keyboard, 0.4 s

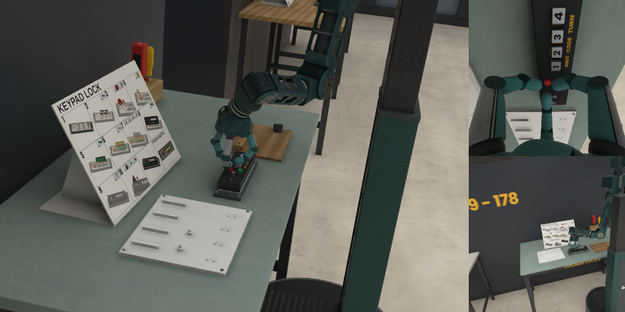R 51 686 1500, 0 100 0, 72 0 -69, 19, tips 0 -18 136, 16 9 136, -16 9 136. Base. Camera 744, 4 40 91, 100 -9 0

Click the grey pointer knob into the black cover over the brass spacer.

> d9 r9 w24 k4 e12 z21 thumb 0 -9 1 index 7 4 0 middle -6 3 0
